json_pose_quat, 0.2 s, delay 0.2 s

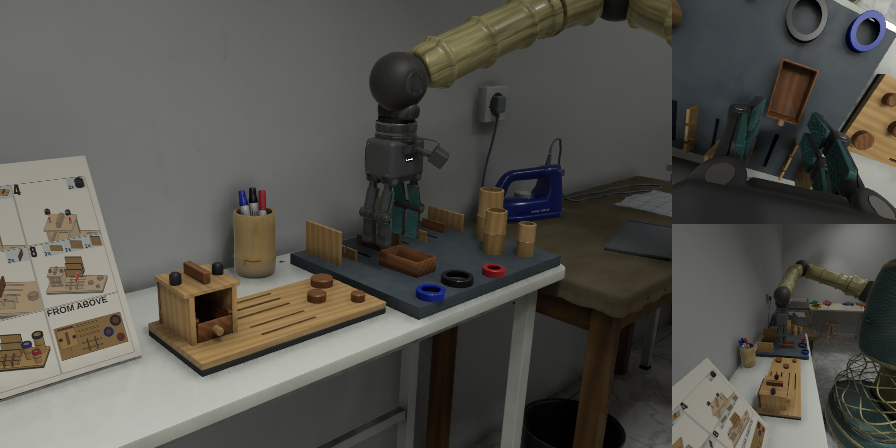R 642 -36 74, 0 0 -100, 3 100 0, 57. Camera 20 766 377, 65 -71 -28, -73 -68 2
{"arm": {"position": [0.642, -0.036, 0.074], "rotation": [0.002, 0.014, 1.000, -0.002], "gripper": 0.057}}

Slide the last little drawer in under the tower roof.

{"arm": {"position": [0.640, -0.037, 0.043], "rotation": [0.003, 0.021, 1.000, 0.000]}}
